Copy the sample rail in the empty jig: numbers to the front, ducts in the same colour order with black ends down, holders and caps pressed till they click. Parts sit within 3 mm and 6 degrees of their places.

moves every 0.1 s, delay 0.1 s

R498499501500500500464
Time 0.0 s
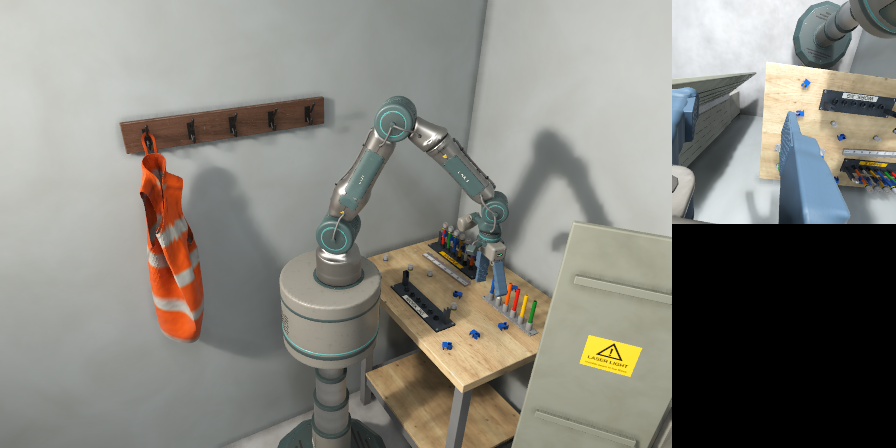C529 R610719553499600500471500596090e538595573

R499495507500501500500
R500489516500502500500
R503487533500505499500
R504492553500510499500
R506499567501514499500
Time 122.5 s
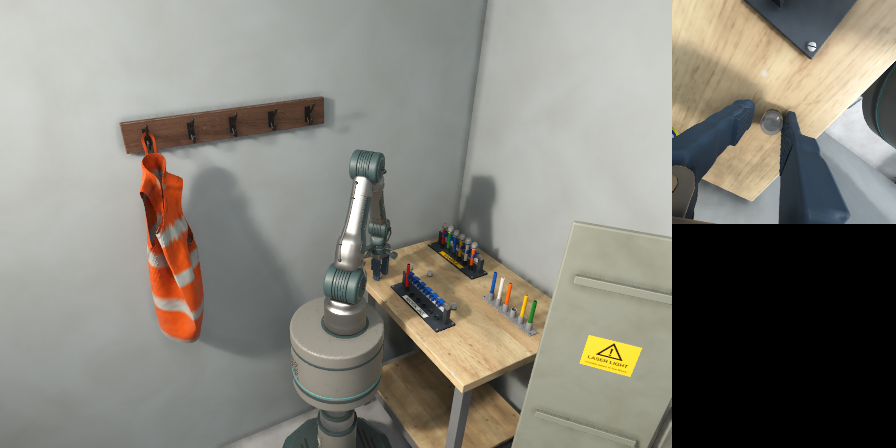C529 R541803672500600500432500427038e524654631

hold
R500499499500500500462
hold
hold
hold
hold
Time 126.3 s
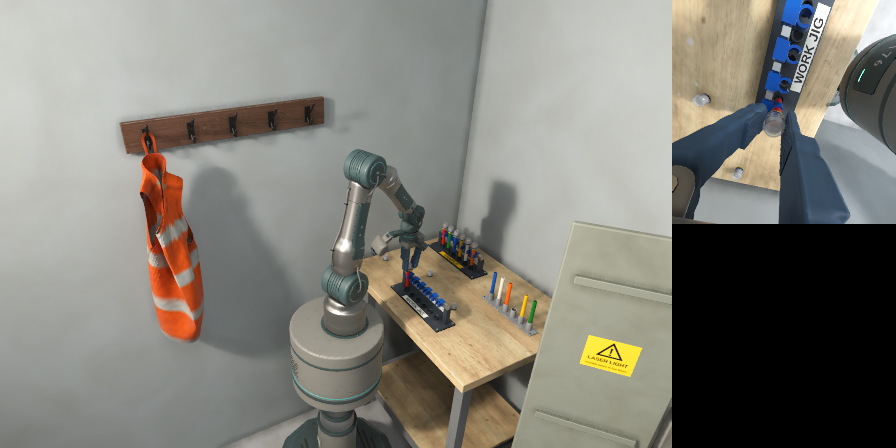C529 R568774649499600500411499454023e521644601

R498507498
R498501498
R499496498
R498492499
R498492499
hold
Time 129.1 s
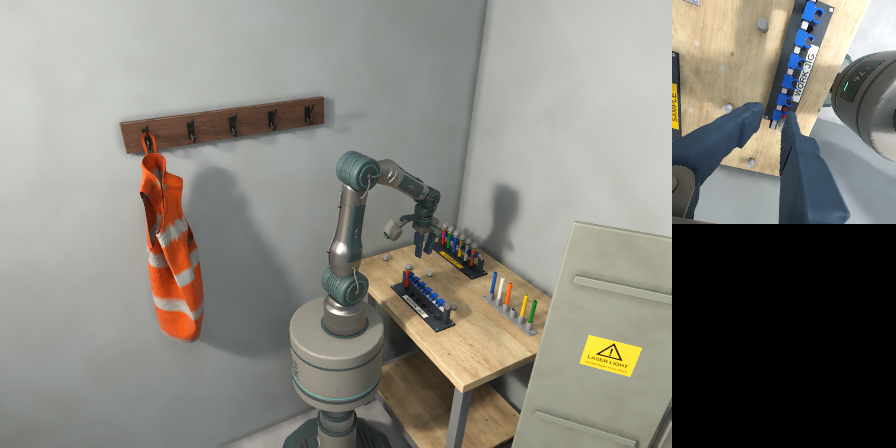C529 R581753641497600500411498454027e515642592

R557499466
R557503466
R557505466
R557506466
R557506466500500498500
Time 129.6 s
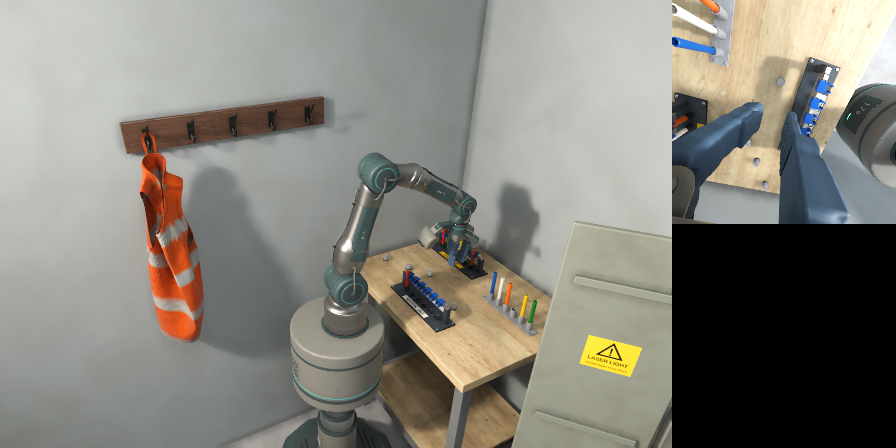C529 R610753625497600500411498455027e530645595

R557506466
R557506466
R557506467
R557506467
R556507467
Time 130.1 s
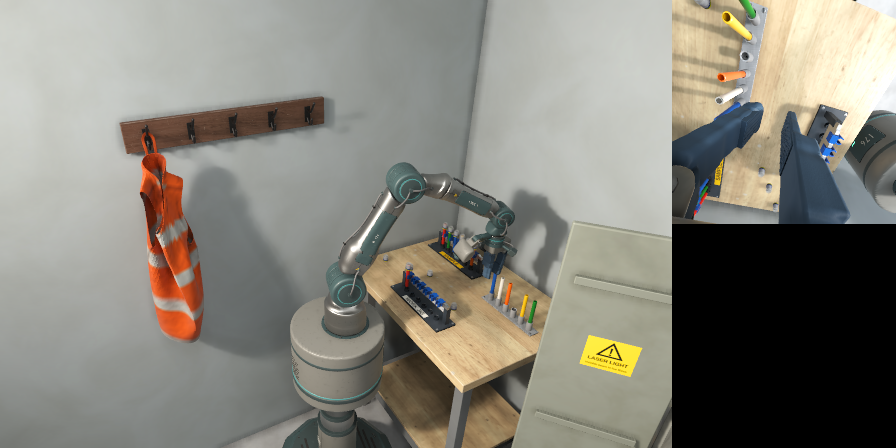C529 R639756610498600500411498455027e552653594

R556508467499500498500
R556510468
R552513470
R546516473
R532519481
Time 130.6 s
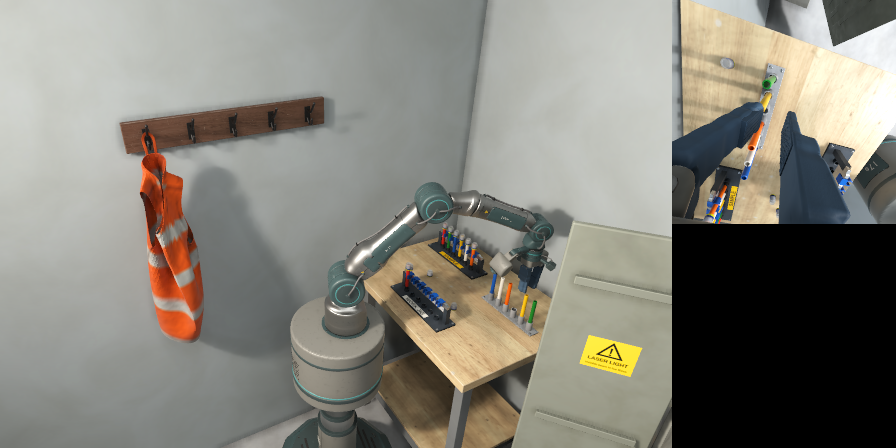C529 R667761594499600500411499455027e574668590

R518519490
R506513497
R501506500
hold
hold
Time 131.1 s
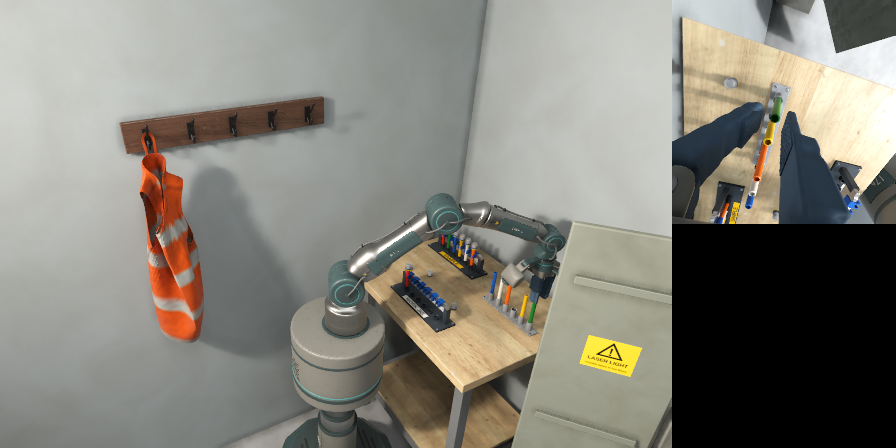C529 R674767590499600500411499455027e583677588

hold
hold
hold
R498498501
R498498502
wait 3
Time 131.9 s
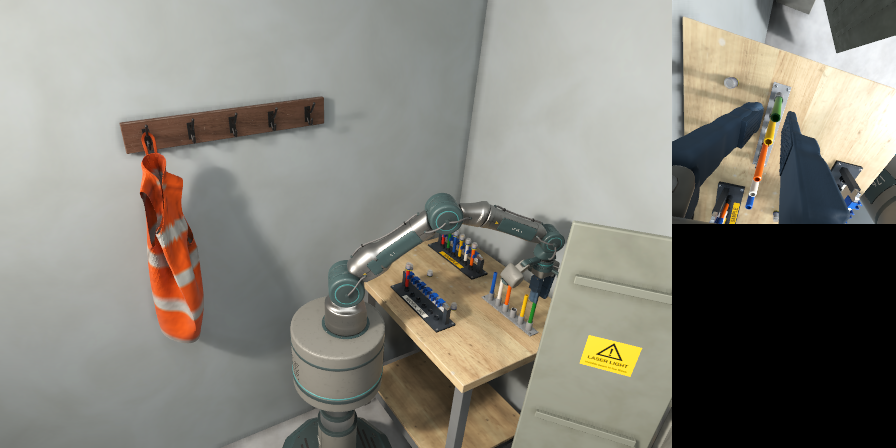C529 R674768591500600500411500455027e582677588

R499504503
R500509505
R500515505
R499517503
R498515501
R498510500
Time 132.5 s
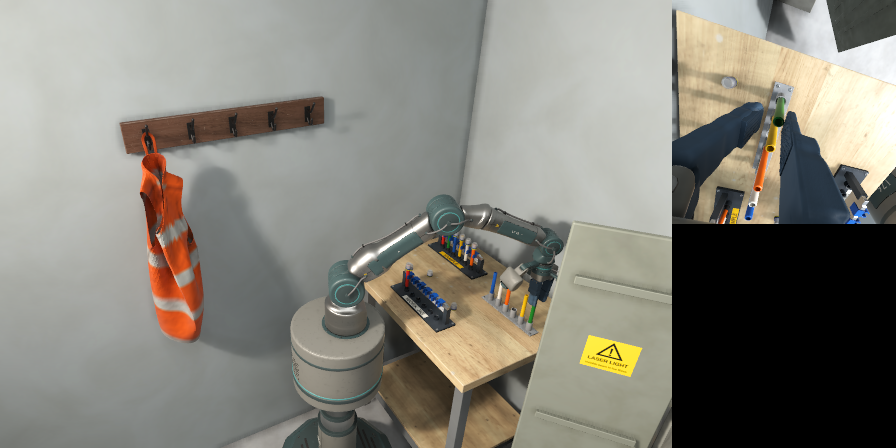C529 R674773592500600500411499455027e584679589

R499504500501500499500
hold
hold
R499498501499500500482
hold
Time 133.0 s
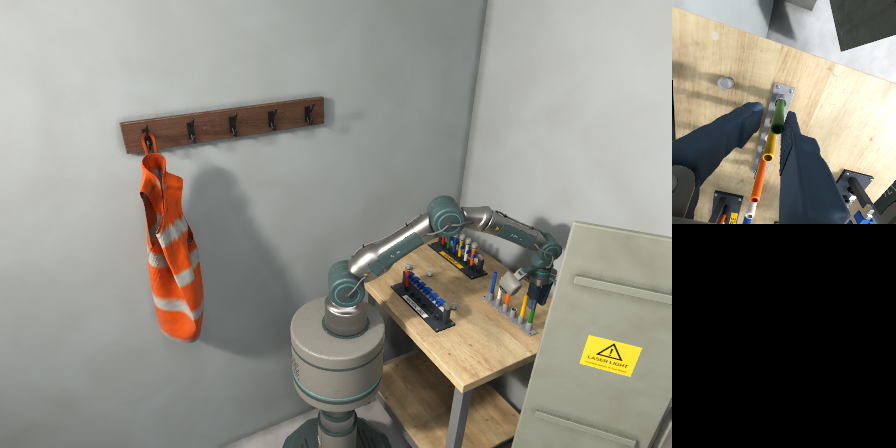C529 R674776592500600501411500455027e584679588

hold
hold
hold
hold
R498488501500500500496
R498475501
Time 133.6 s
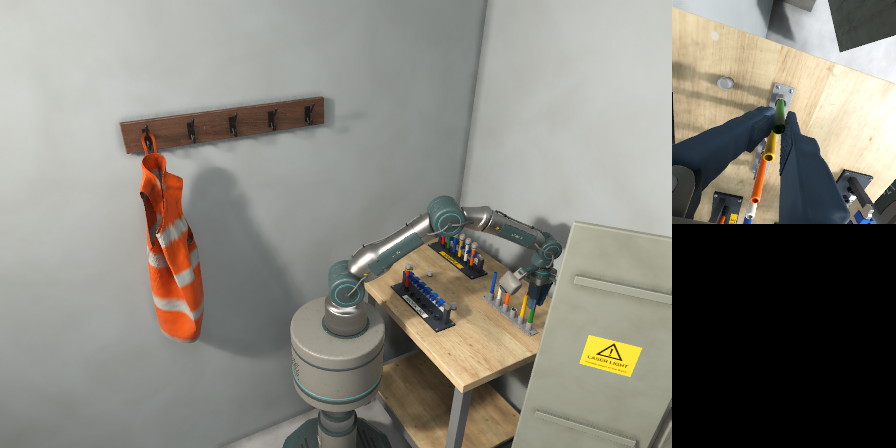C529 R674776592500600500411500455013e585679589

R498456501
R496443501
R493435503
R488434506
R480438510
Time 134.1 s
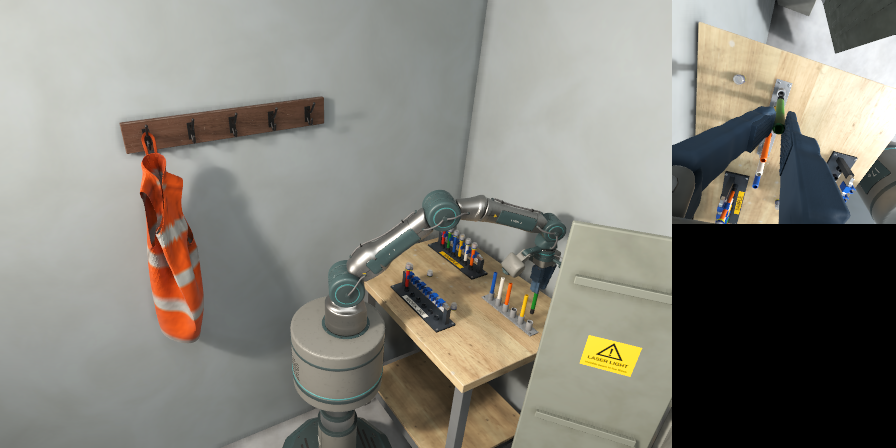C529 R673755592500600500411500455013e579673589

R471443514
R460454519
R451466524
R444483528
R441496530
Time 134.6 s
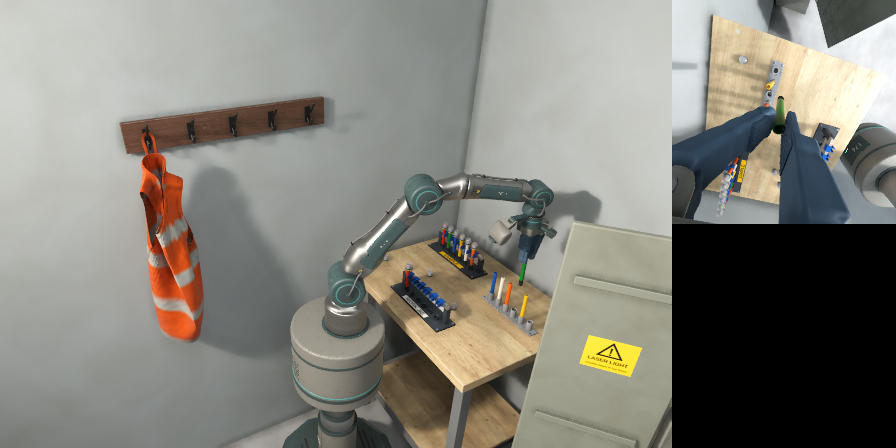C529 R658729600501600500411500455013e563659591

R441507530
R442511529
R442513529501500501500
R441513529
R441512529
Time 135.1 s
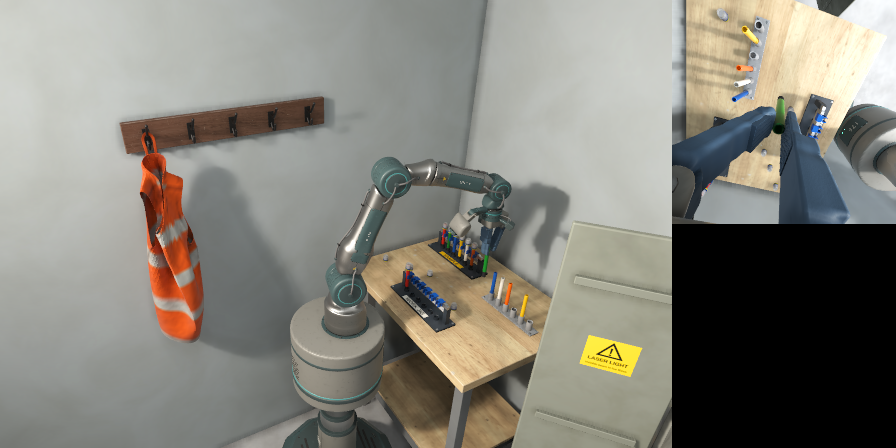C529 R629732614501600499411500455013e538647593

R441512529
R441512529
R442513529
R442515529
R443517528
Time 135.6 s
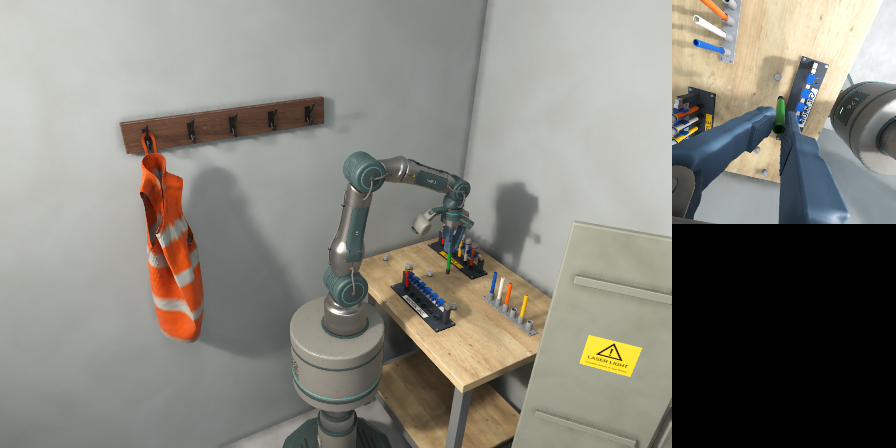C529 R599739628501600499411501455013e517642591

R446519526
R453521523
R467522516
R482520509
R494513503
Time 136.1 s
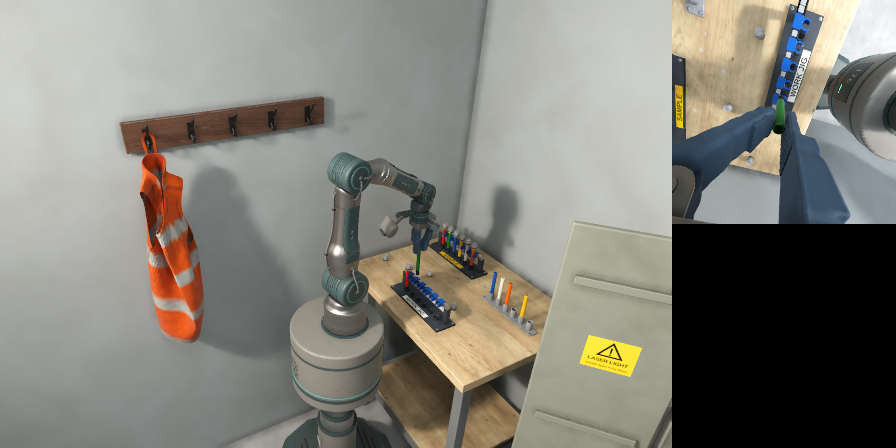C529 R574749640501600499411501455013e508642587

R498506500
hold
hold
hold
hold
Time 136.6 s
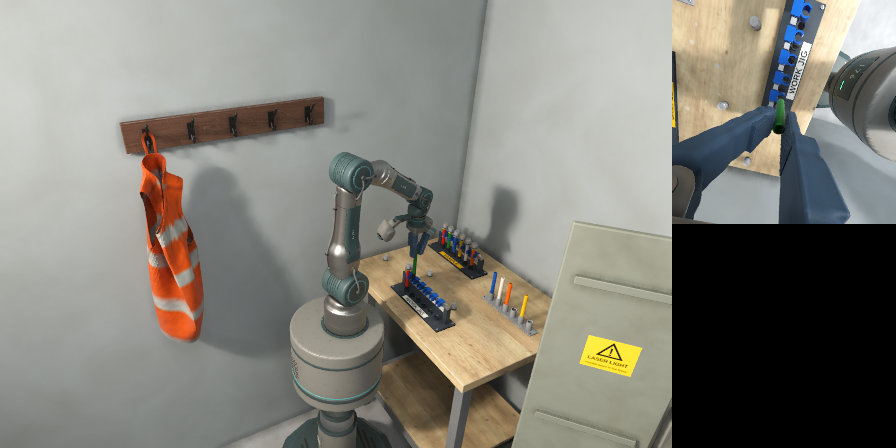C529 R573753641500600500411500455013e509642588

hold
hold
hold
R500499498
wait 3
R499501500
R500504501499500501500
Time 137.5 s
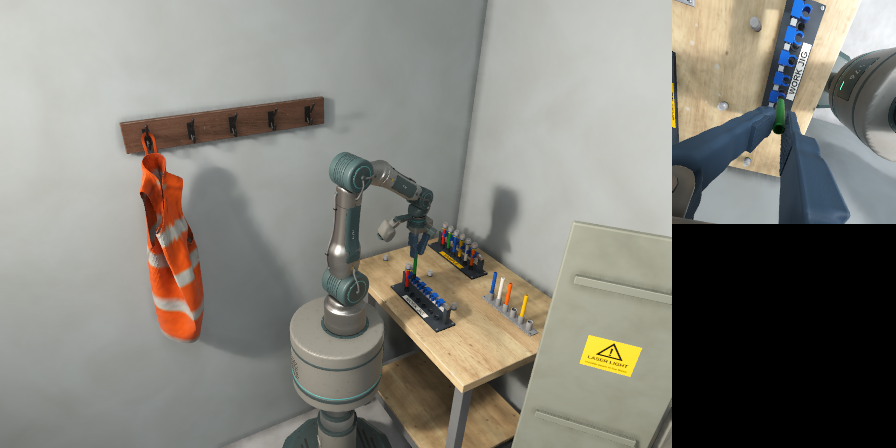C529 R573753640500600500411500455013e509642588

R500507501
R500509500
R499513499
R498519499
R499525499
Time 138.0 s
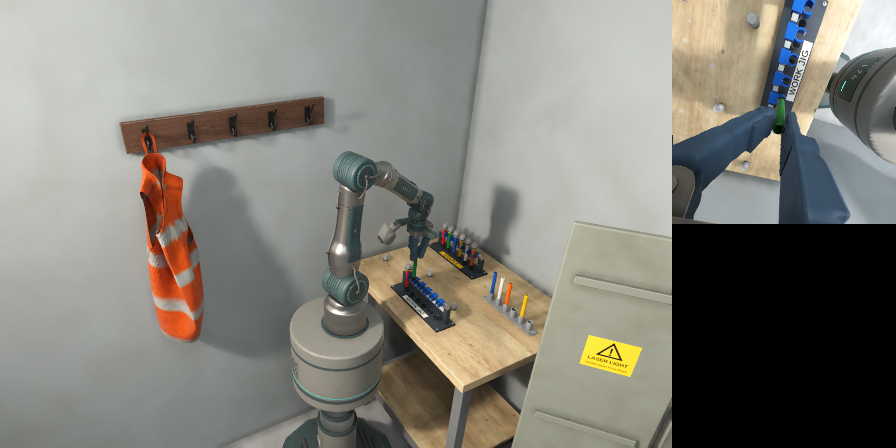C529 R573759641499600499411499455013e512642591

R499527499
R499527499
R499524499
R499519499
R499513499
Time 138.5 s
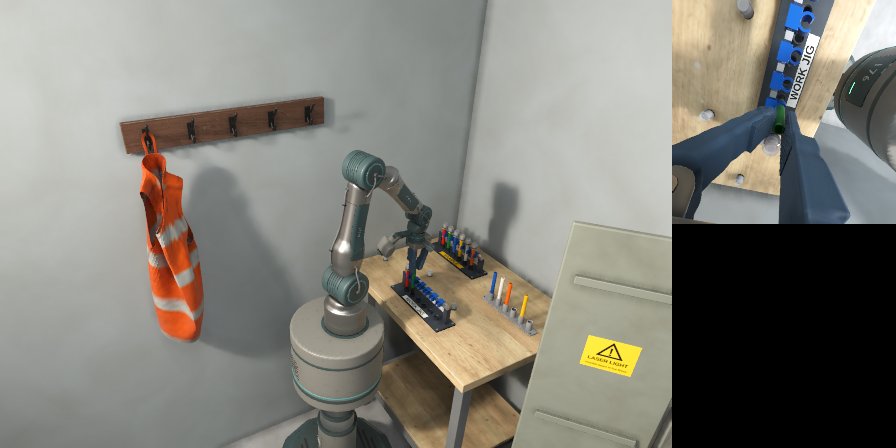C529 R573772641499600499411499455013e519643596

R499509499
R499506499
hold
hold
R500501499500500500510
hold
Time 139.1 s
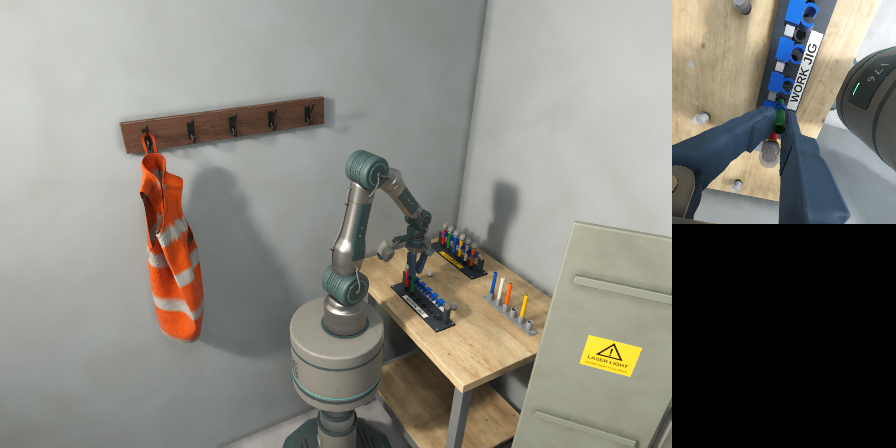C529 R573775641499600499411499455013e522644599

hold
hold
hold
hold
R498498499
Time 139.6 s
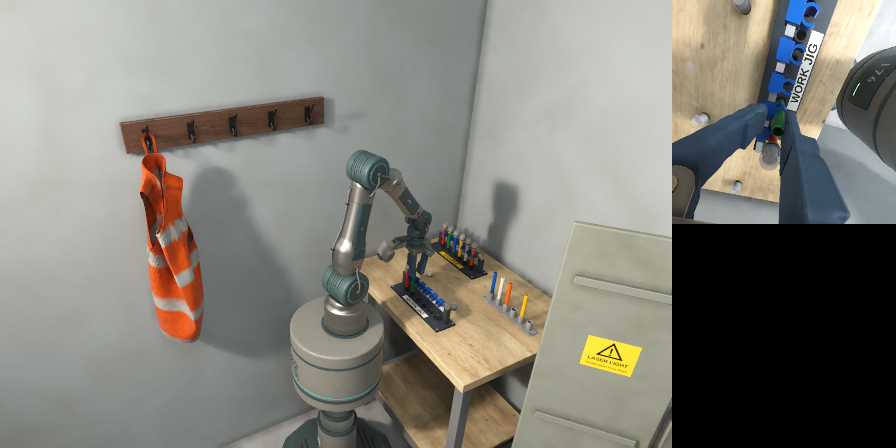C529 R573776641499600499411499455023e522644599

R497497499
R497488498
R498476500500500499515
R500461510500499499500
R500455523500498500500
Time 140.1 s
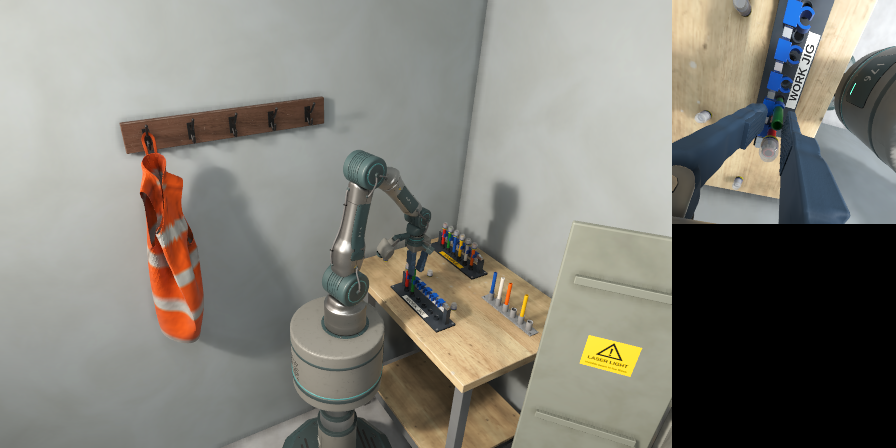C529 R573772641500600499411499455023e519643596

R503474541501498500500
R504501555501497500500
R505524561500497501500
R504532561500497500500
R504538556501497500500
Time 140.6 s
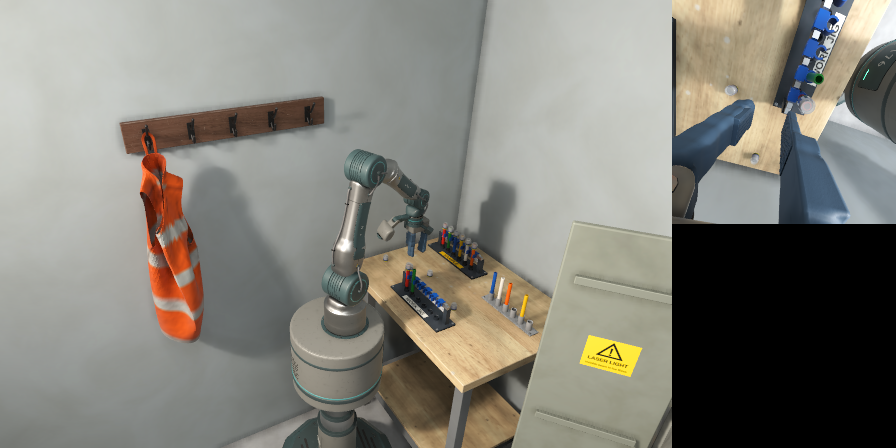C529 R574764662500600499413499451038e523645605

R503541552502497500500
R503545545502497500500
R502546537502497499500
R501540522
R500530510
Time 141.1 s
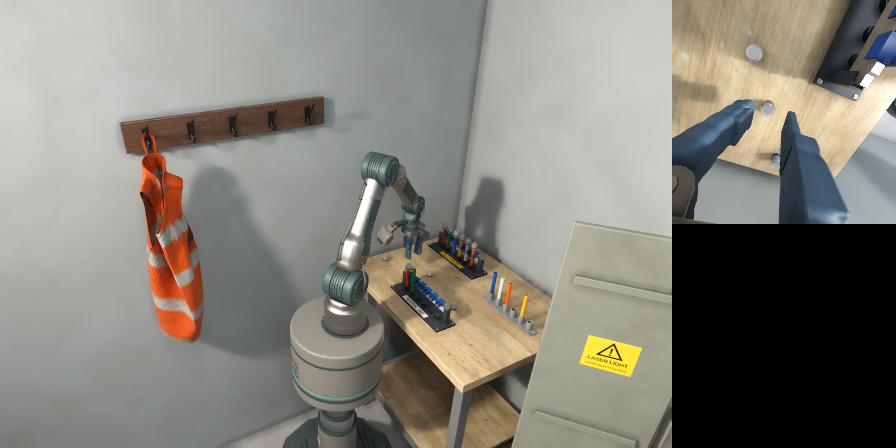C529 R576785687500600499415499447038e536657629

R500517502
hold
R500501499
hold
hold
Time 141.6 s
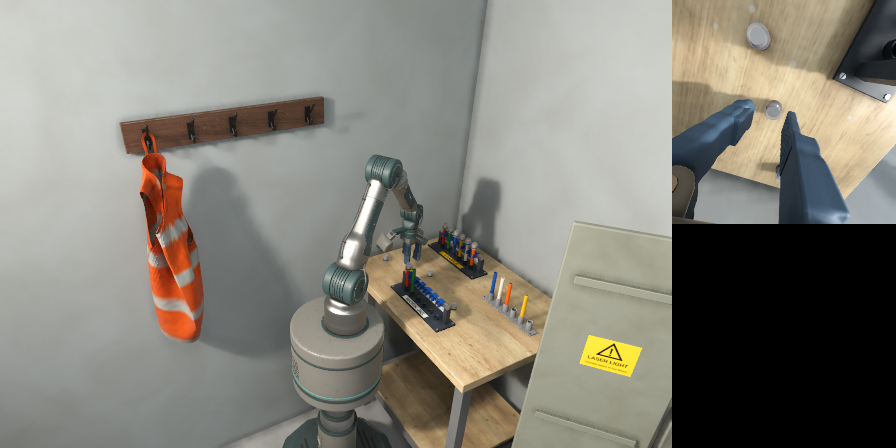C529 R576794689500600500416500446038e539661635

hold
R500505499
R501511499500500501500
R502517499
R501517499
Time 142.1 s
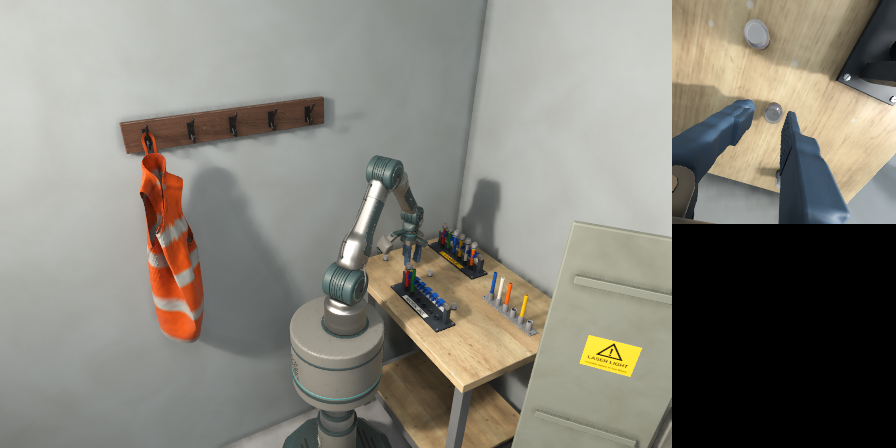C529 R576797690500600500416500446038e540662636

R500514498
R499509498
R499504499
R499501499
hold
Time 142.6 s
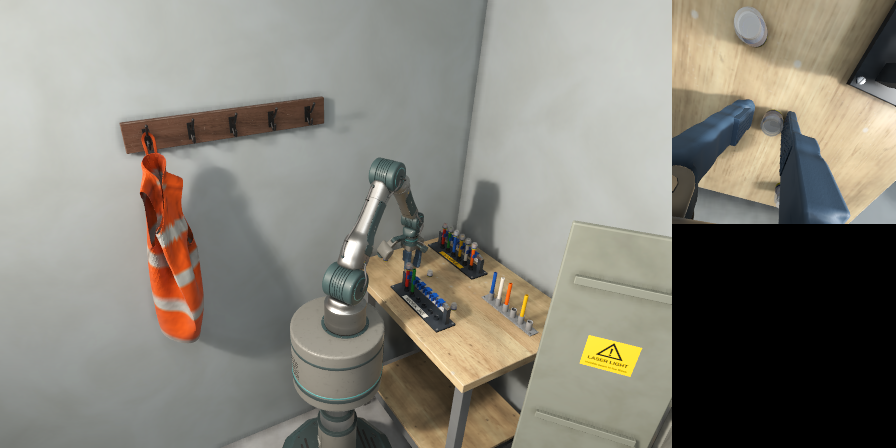C529 R577803689499600500416500446038e543665639

R500499499500500500462
hold
hold
hold
hold
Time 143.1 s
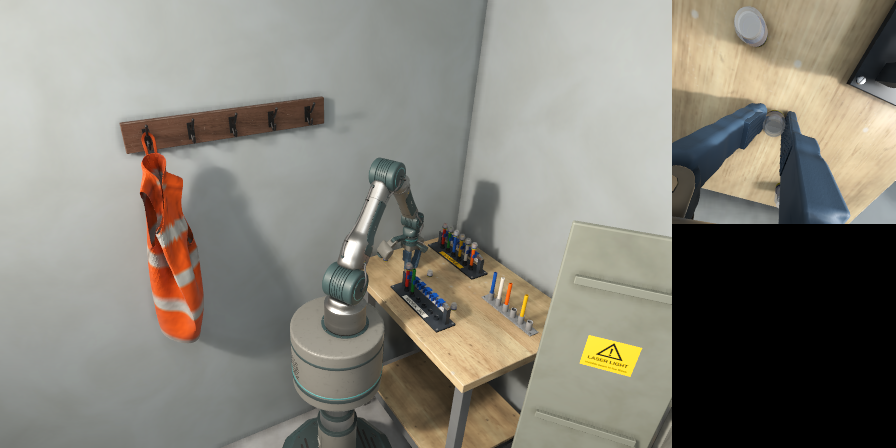C529 R577803690499600500416499446023e543666639

hold
R499487498
R499473497500501500500
R498454491
R497443484500502500500
R496438472500502500500
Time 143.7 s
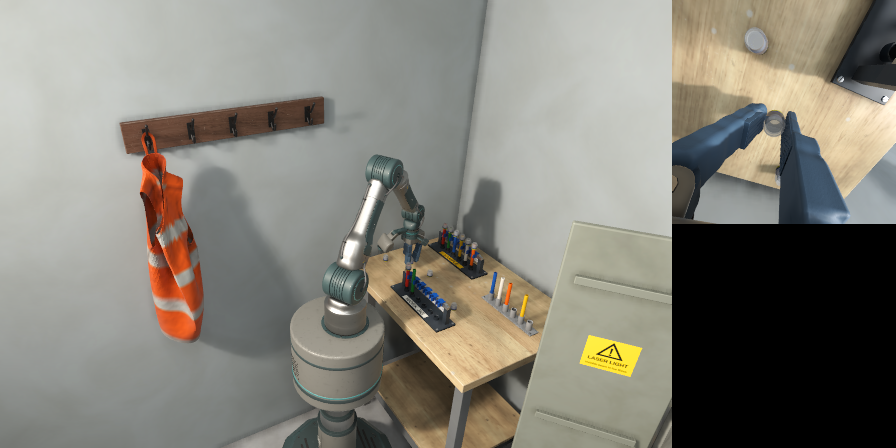C529 R577791688500600500415500447023e539661634

R495442462499503500500
R494451452499503500500
R494459445499503500500
R493467438499503500500
R492473436499503500500
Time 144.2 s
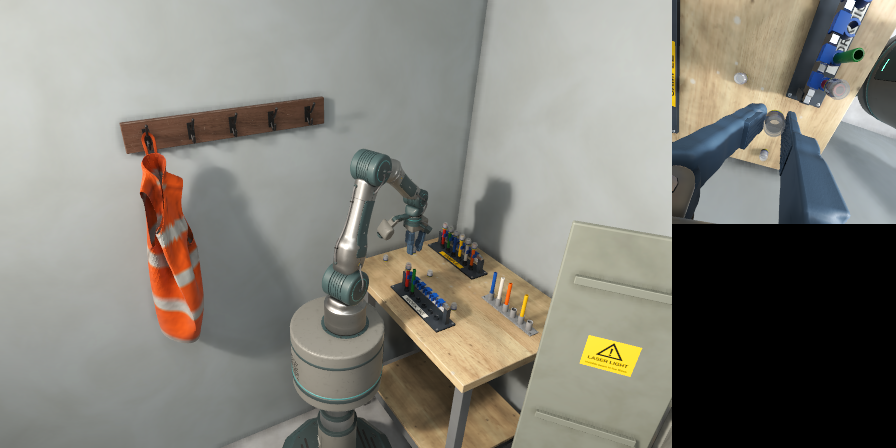C529 R574766666500600501413500452023e526647610

R492485436499503500500
R493498442
R495512460
R498519480
R499516494
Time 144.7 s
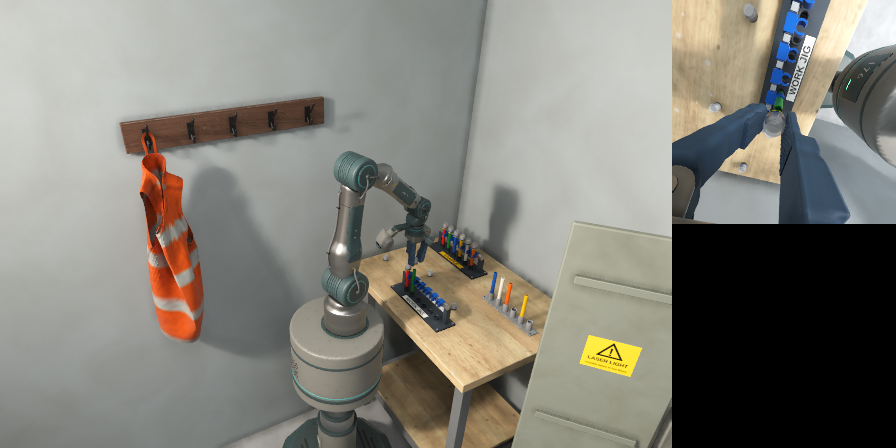C529 R572763640500600501411500454023e513642591

R499508499
hold
hold
hold
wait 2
R499500500500501501500
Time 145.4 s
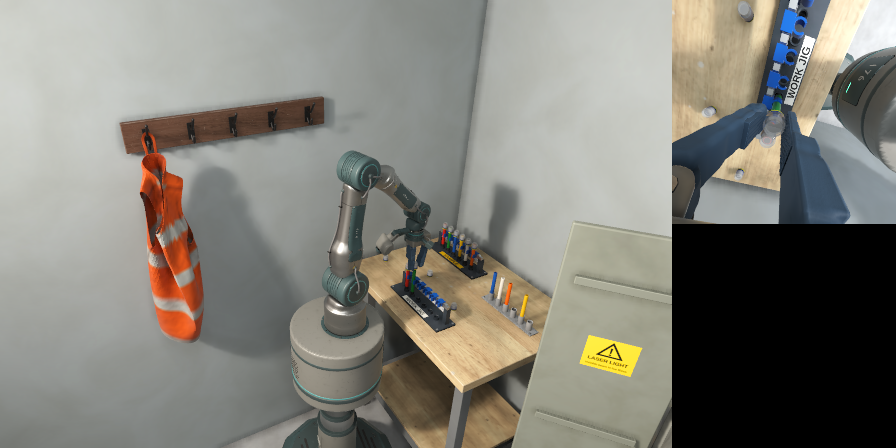C529 R572767640500600500411500454023e515642593

R499503500500501502500
R500507500500500502500
R500510499
R499513499
R499514499
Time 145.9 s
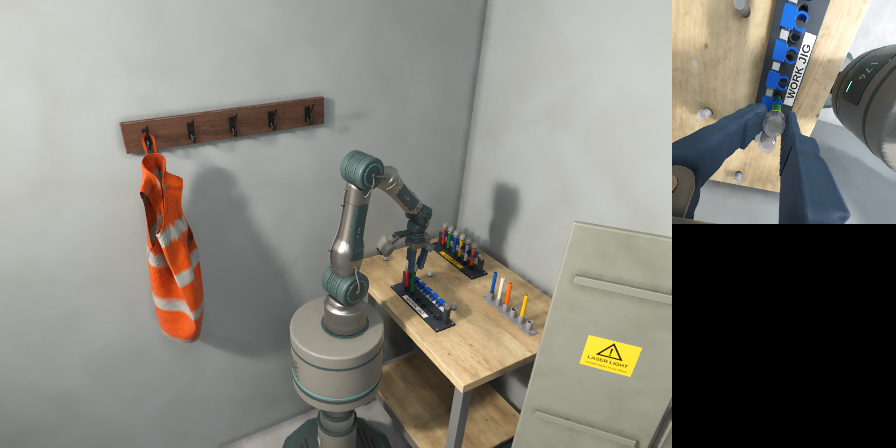C529 R572770640497600500411498455023e518643595

R499513499
R499510499
R499508499
R498510499
R499511499
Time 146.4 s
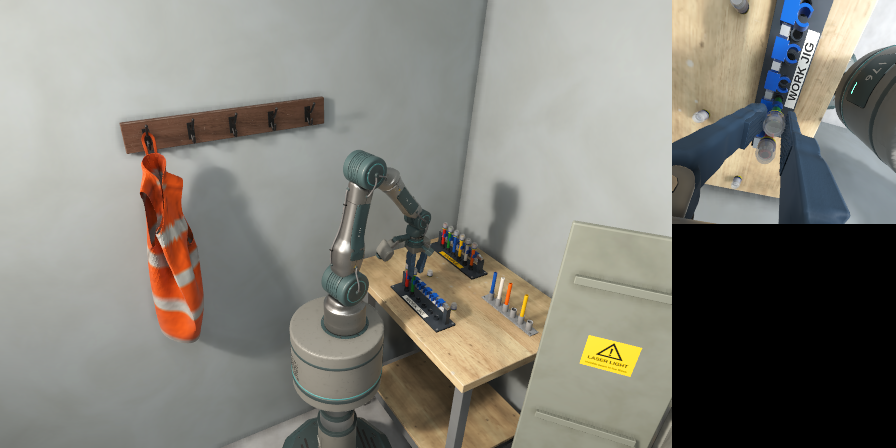C529 R572774640499600500411499455023e521643597

hold
R498506498
R498500498
R498495499
R498491499499500501500
R498491499
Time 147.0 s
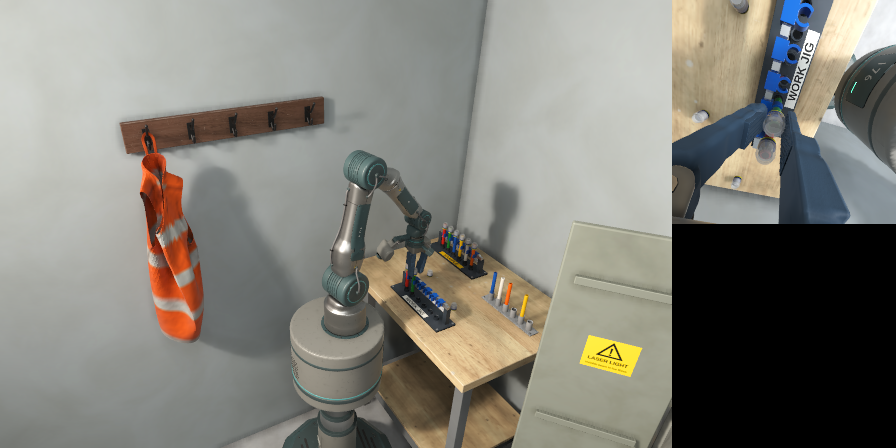C529 R572774640498600500411498455023e520643597

hold
hold
hold
R499509499
R499517498
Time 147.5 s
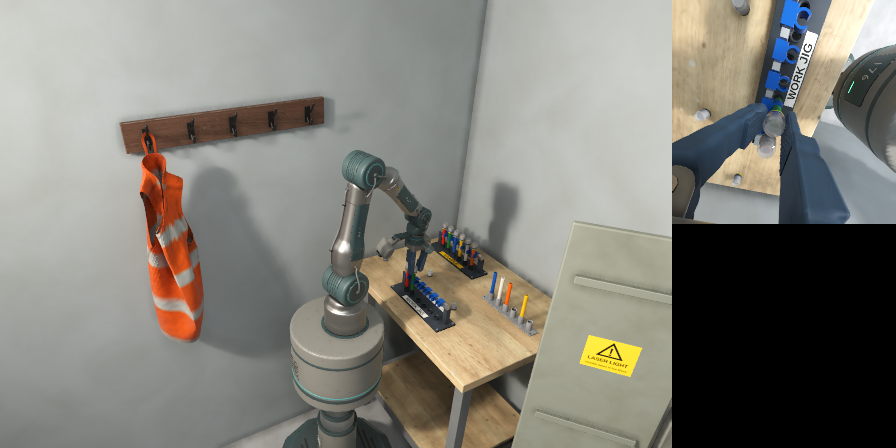C529 R572772640498600500411498455023e519643596

R498511498
R498500498499500501510
R499499499
hold
hold
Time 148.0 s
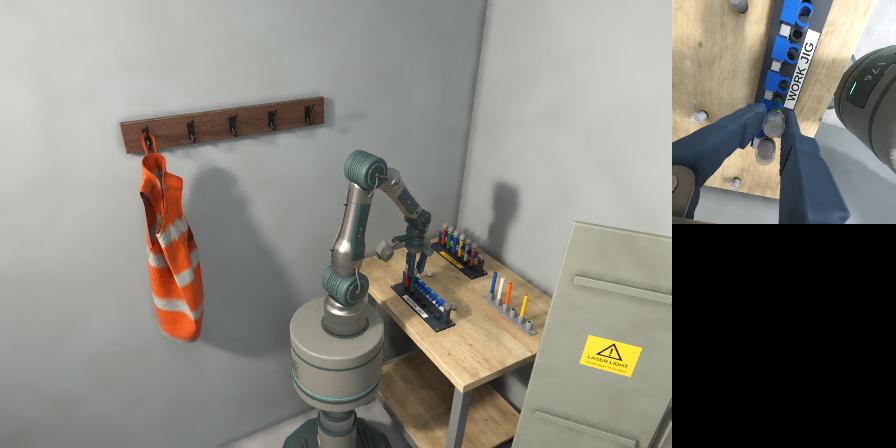C529 R572775640498600499411498455031e521643598

hold
hold
R498499498
R497497498
R497488498
R499476499501500500494
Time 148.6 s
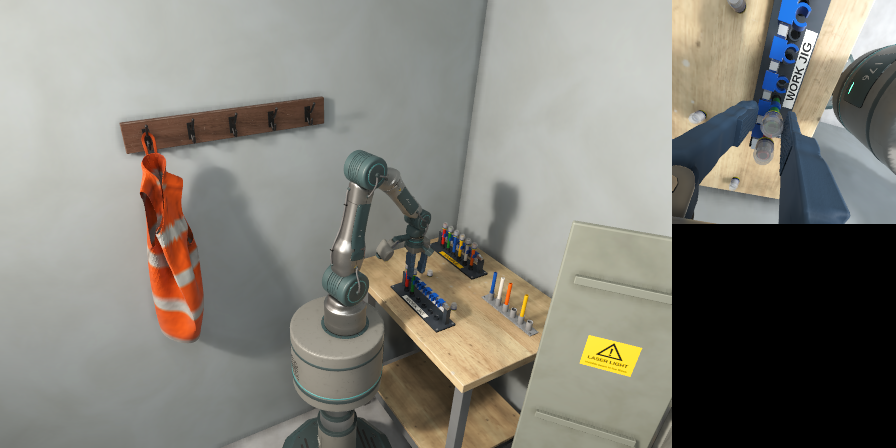C529 R571774640497600499411497455033e521643597

R507460498
R517451498
R535455497
R550468496
R562482496499500499500
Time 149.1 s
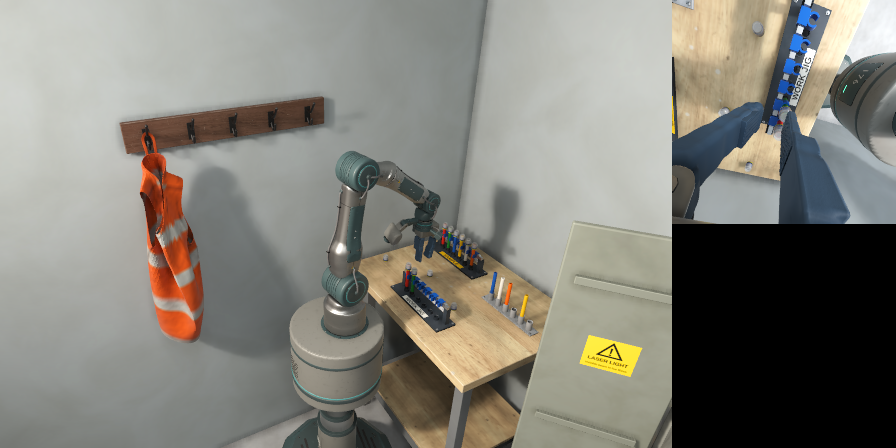C529 R581755639497600500411498455027e515642592

R565492496
R565498495
R565502495
R565504495500501498500
R565506495
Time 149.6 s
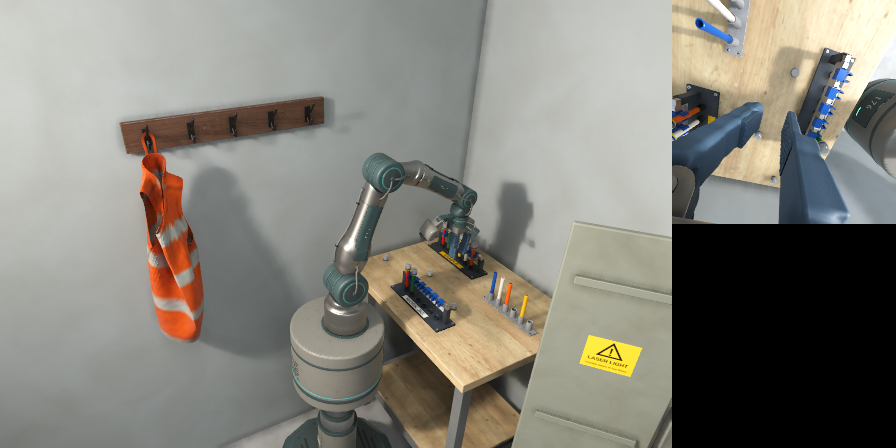C529 R613752638497600500411498455027e535647600

R565508495
R564512495500500498500
R558520496
R549526497
R531527498
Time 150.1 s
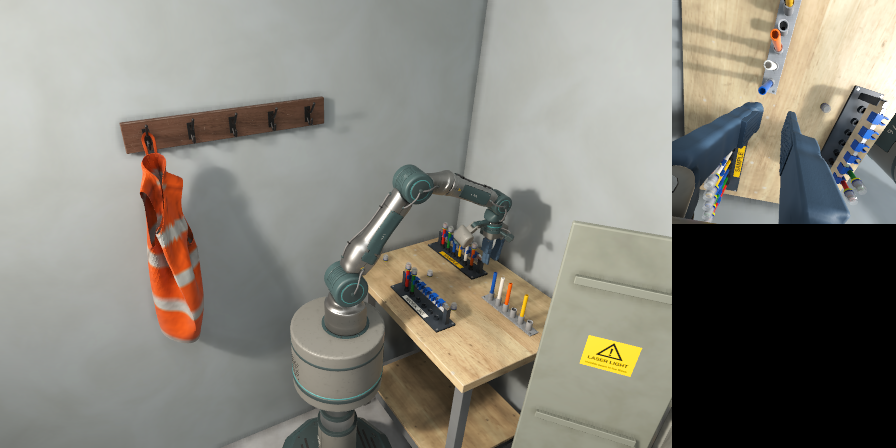C529 R645758636498600500411498455027e559659605

R515524498
R503515499
R500507500
hold
hold
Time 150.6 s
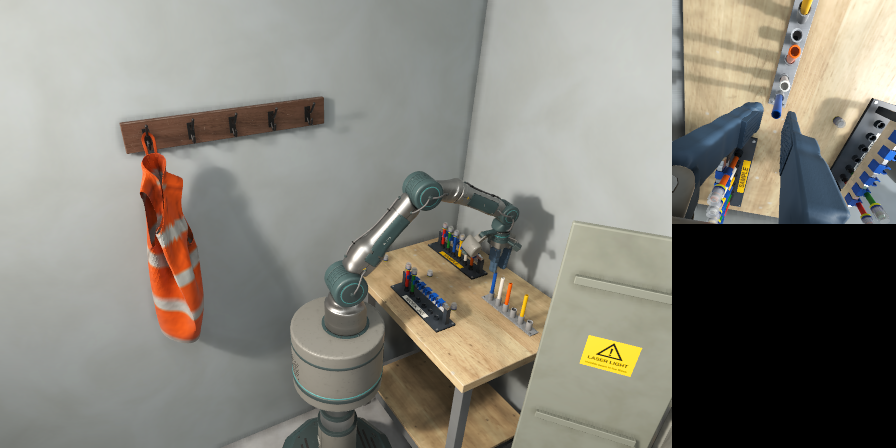C529 R651767636499600500411499455027e568666607

hold
hold
R501505499
R502512500501499499500
R502518500
R500518500
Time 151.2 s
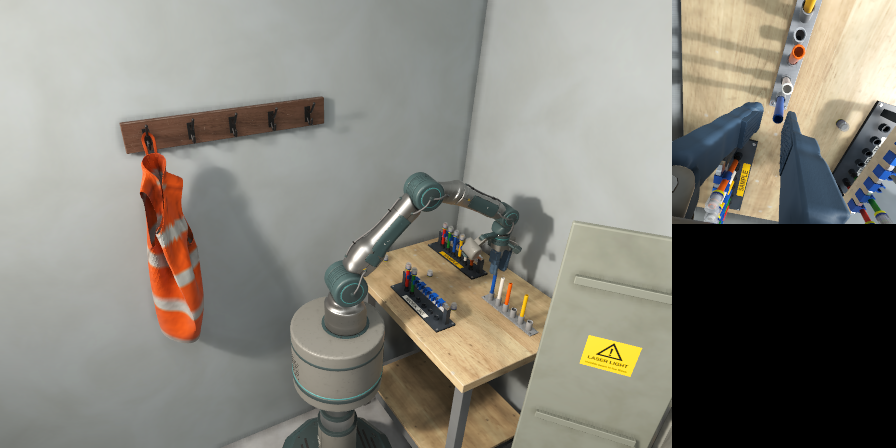C529 R652771636500600500411500454027e569667607

R499515499
R499510499
R499504499
hold
hold
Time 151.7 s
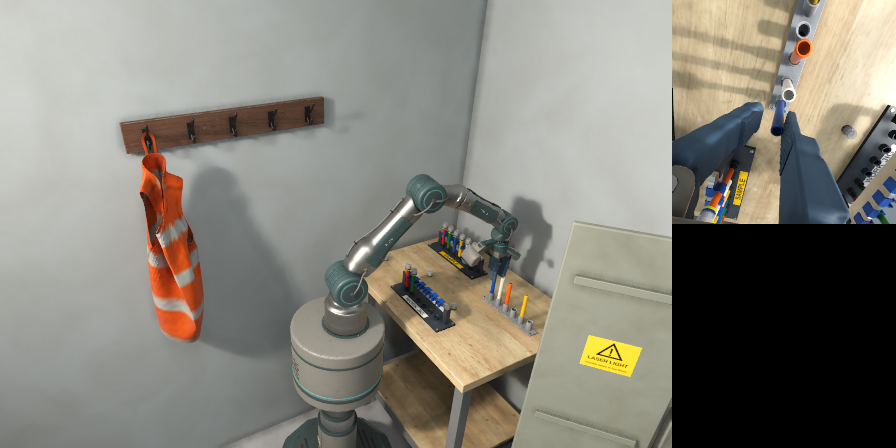C529 R652777636500600500411501454027e571669608

R498499500500500500482
hold
R499499500
hold
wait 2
R499498499500500500496
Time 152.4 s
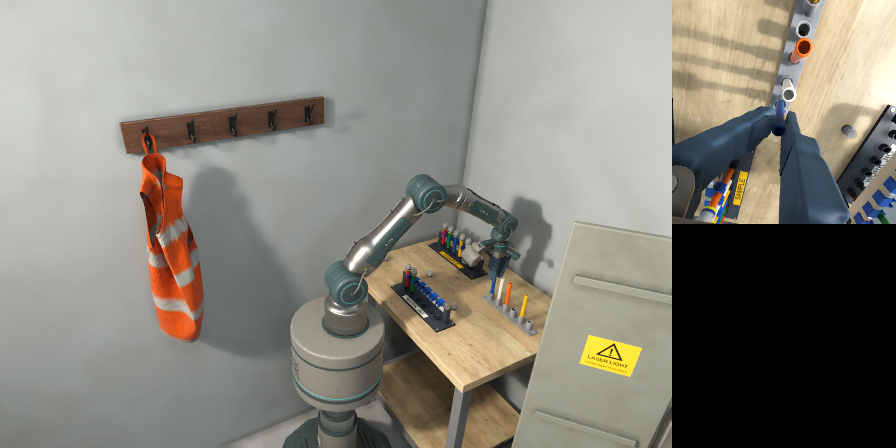C529 R652777636500600500411500454013e571669608

hold
hold
R499499500
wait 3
R499489499
R498477499
R495459499
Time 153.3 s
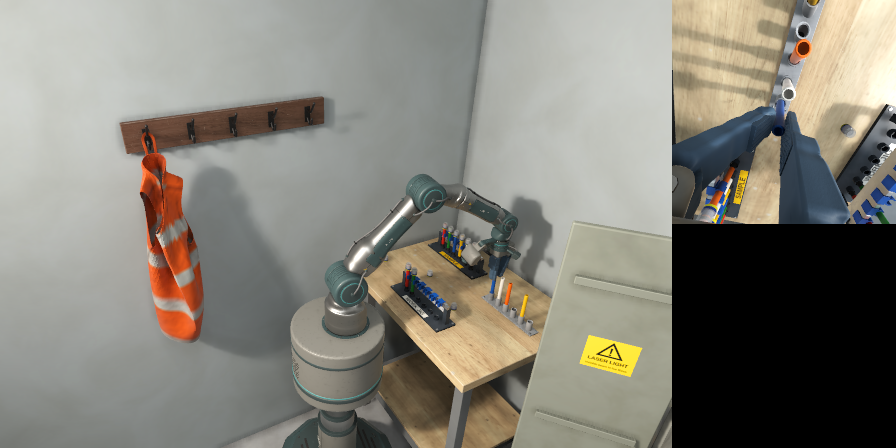C529 R652774636500600500411500454013e571669608

R489449499
R475447499
R459456498
R447468497
R441478497
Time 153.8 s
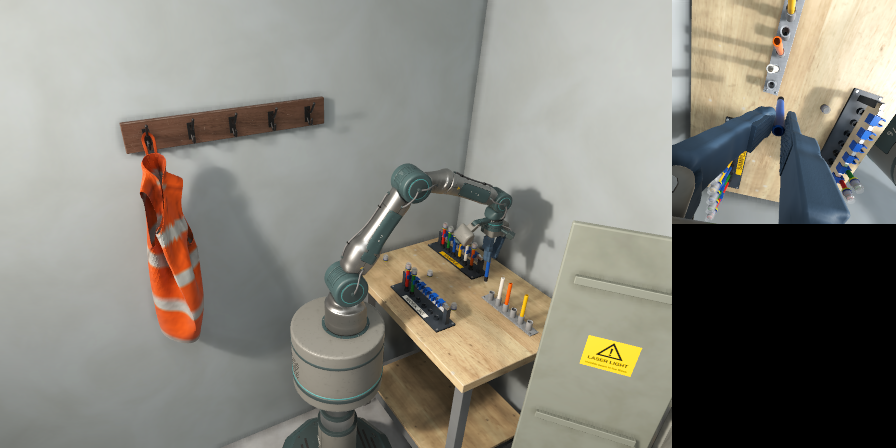C529 R640752635501600501411501455013e558658604

R438487497
R437492497
R436494497
R436496497
R435498497
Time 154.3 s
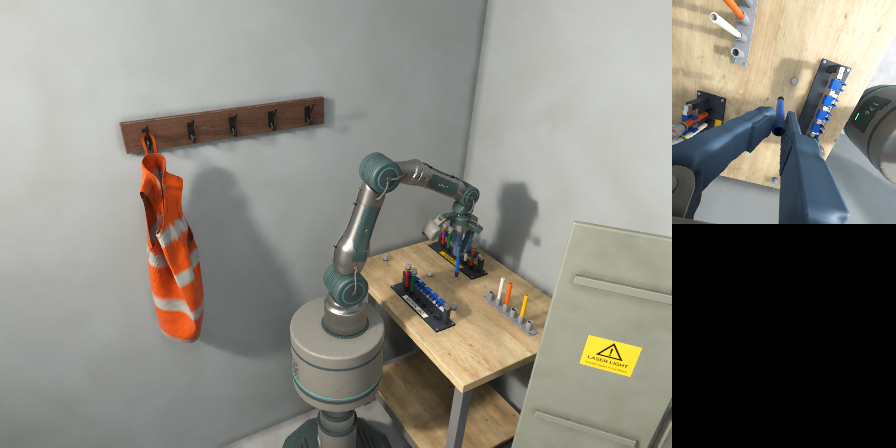C529 R609747633501600500411501454013e532646597

R436500497
R440503497
R447508497
R463513498
R479516499
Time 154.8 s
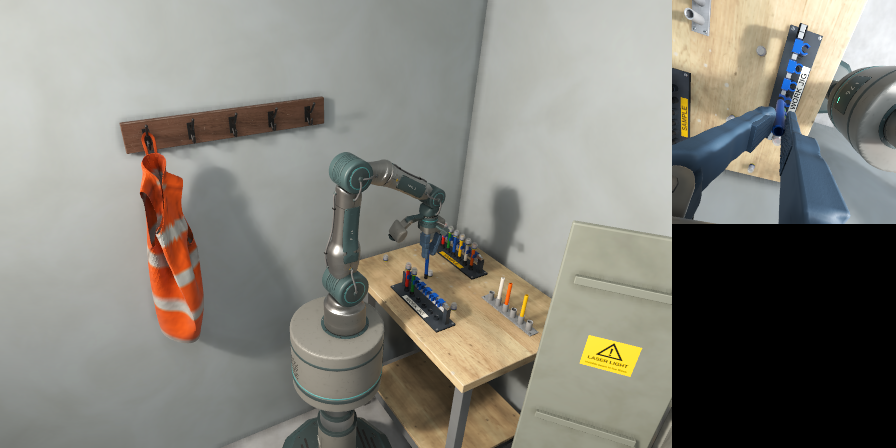C529 R580749631501600500411501454013e509642587

R492512500
R497506500
hold
hold
hold
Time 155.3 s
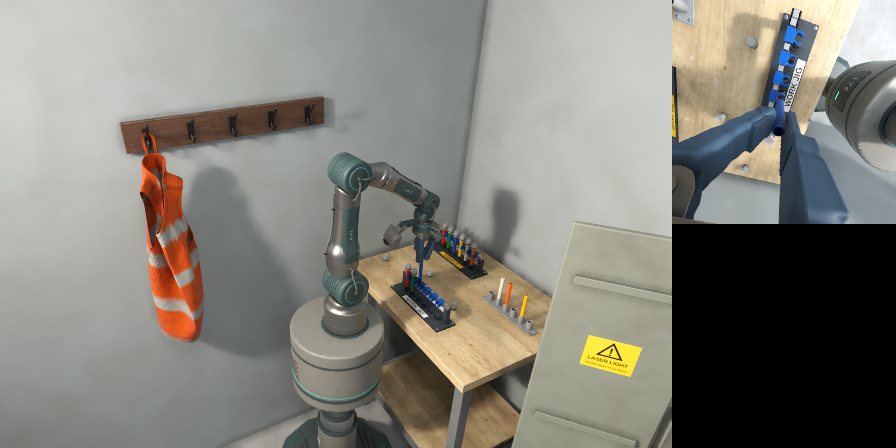C529 R577753631500600500411500454013e508642587

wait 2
R500502500
R500505501499500501500
R500508501
R499509500
R499514499
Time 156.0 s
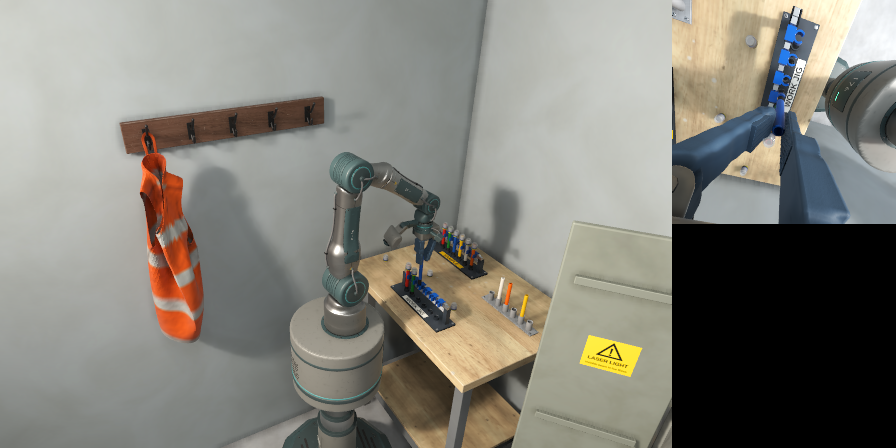C529 R578755632499600499411499454013e510642588

R499519499
R499524499
R499527500
R499527500
R499525500
